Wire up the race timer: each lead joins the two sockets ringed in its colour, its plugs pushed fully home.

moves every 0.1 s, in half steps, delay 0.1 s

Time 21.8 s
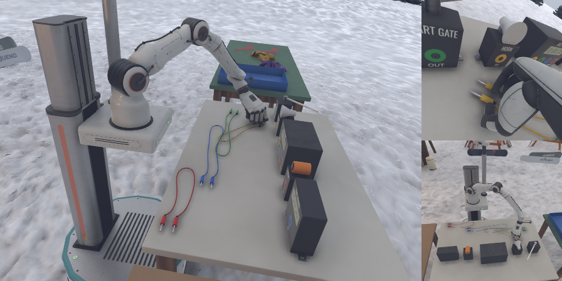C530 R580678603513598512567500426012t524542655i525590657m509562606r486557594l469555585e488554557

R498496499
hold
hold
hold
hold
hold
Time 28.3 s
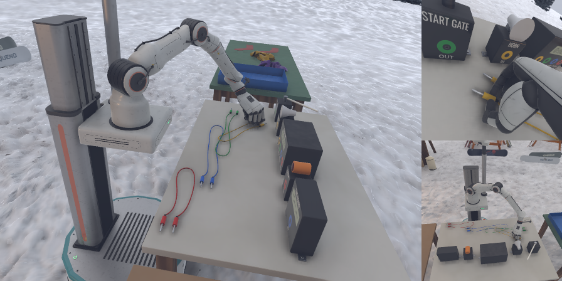C530 R577681607512598512572500431000t524551655i526582657m509561605r486557594l470556585e487555558

R499502497m500500495r500500496
R499502497t501510496i502490496m500500495r500500496l501501496
Rm500500495r500500496
Rm500500496r500501496l500501497
R498504499m500500496r500501496l500501497
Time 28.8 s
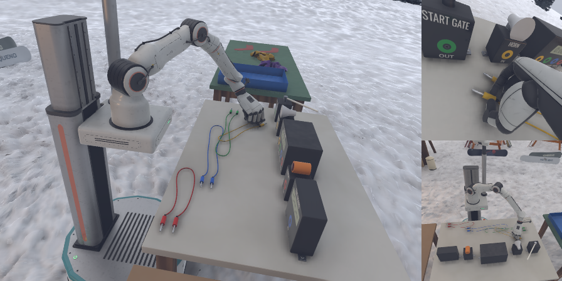C530 R577682607512598512572500431000t525552653i526581656m509561597r486557587l470557579e487555558

Rm500500496r499501496l500501497
Rm500500496r499501496l500501497
hold
Rm500502498r500501497l500501497
hold
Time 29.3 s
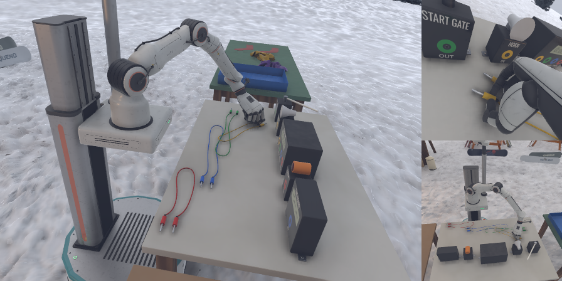C530 R577682607512598512572500431000t525552653i527581656m509561591r486559581l469559574e487555558

Rm500502498r500502498
R499494497
R498480496
R498454496t502511496i501489495r499501500
R498432496502502501500
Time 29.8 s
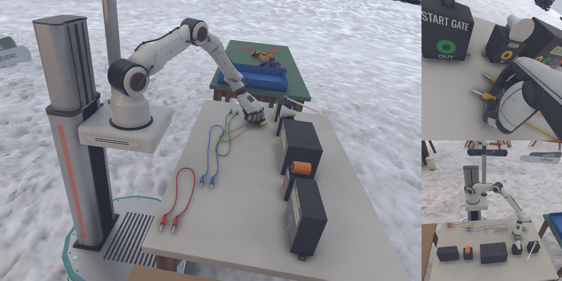C530 R577680607512598512572500431000t524552654i527581656m509564589r486560579l469560572e487554558

R496426491506514506500
R494434487510530510500
R489442482515542513500
R483450477520546514500
R480464466521546512500
